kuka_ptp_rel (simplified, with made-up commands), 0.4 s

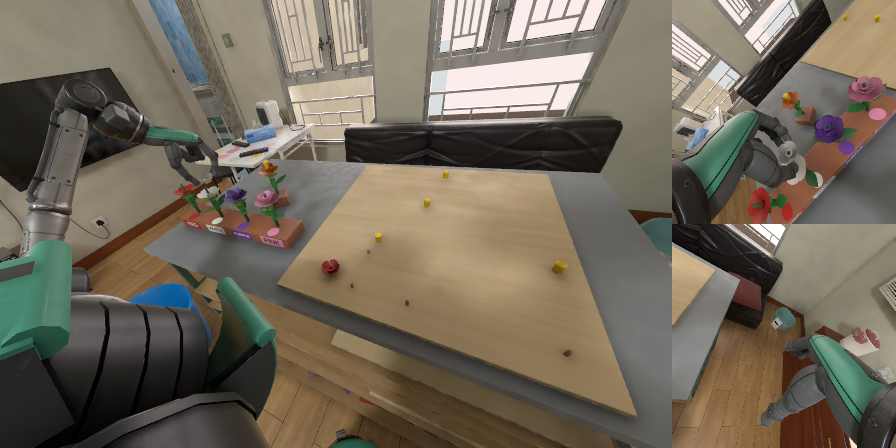R joints 123 73 -66 108 87 -98 34, 482 -323 1134, 0 0 -100, 100 0 0, 96, tips 15 -12 123, 21 106 124, 4 106 125, -13 107 122, -28 104 102. L joints 134 119 -79 87 92 -93 -28, 275 677 1016, 3 0 -100, -100 -6 -3, 32, tips 16 -22 124, 24 -69 126, 6 -69 125, -10 -41 62, -21 -40 56. Torso joints 164. Base. Head 45 30. Camera 165 64 1216, 49 61 -62, 69 -71 -16

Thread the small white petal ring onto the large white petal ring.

R: PTP_REL {A1 -0.02, A2 0.08, A3 0.01, A4 0.09, A5 0.02, A6 0.02, A7 0.02}
L: PTP_REL {A1 0.68, A2 0.12, A3 -0.55, A4 -2.70, A5 -1.42, A6 0.24, A7 -1.72}
L: GRIP(17.4)
